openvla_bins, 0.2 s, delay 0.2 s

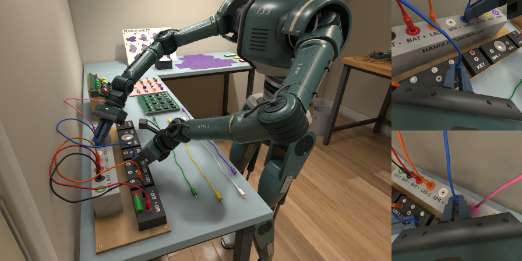R -332 31 867, -34 92 -20, -87 -23 43, 11. L -191 93 838, -72 45 53, 33 -46 83, 11. Base. Camera 1365, 0 -88 -48

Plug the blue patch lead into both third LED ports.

128 128 128 128 128 128 51 128 128 128 128 128 127 51 128 128 128
